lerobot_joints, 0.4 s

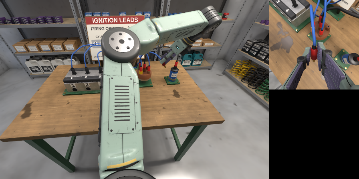R joints -6 122 95 76 90 106 -108, 788 -227 246, 40 40 -82, 70 -71 -1, 15. Torso joints 601. Base. Head -6 42. Camera 239 -9 538, 74 -8 -66, -11 -99 0
{"j1.pos": -6.3, "j2.pos": 122.2, "j3.pos": 94.9, "j4.pos": 75.8, "j5.pos": 90.2, "j6.pos": 106.4, "j7.pos": -107.8, "grip.pos": 13, "t1.pos": 600.7, "forward.pos": 0.0, "left.pos": 0.0, "turn_left.pos": 0.0, "pan.pos": -6.1, "tilt.pos": 41.6}

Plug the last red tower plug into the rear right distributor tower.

{"j1.pos": 10.4, "j2.pos": 114.7, "j3.pos": 114.0, "j4.pos": 59.4, "j5.pos": 109.0, "j6.pos": 104.7, "j7.pos": -108.1, "grip.pos": 0, "t1.pos": 600.7, "forward.pos": 0.0, "left.pos": 0.0, "turn_left.pos": 0.0, "pan.pos": -6.1, "tilt.pos": 41.6}
